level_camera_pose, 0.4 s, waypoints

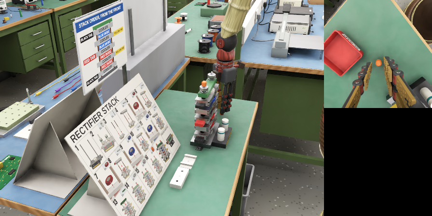R 232 663 1230, 0 100 0, 48 0 -88, 30. Camera 703, -1 48 88, 100 2 0
R558666558500600500548500412030

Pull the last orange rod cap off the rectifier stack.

R556624552500600500540500408030
